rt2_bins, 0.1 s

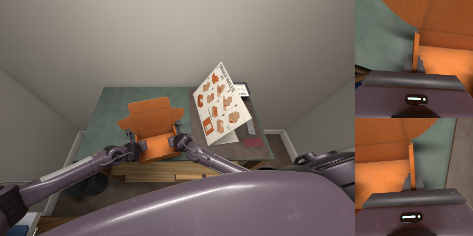R 464 -112 41, 53 0 -85, -1 -100 -1, 9. L 482 108 41, 53 1 -85, 0 -100 -1, 9. Base. Head -16 56. Camera 123 -22 782, 53 -15 -83, -27 -96 0

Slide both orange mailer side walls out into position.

0 128 128 128 128 128 128 244 128 128 128 128 128 128 255 130 112 132 128 128
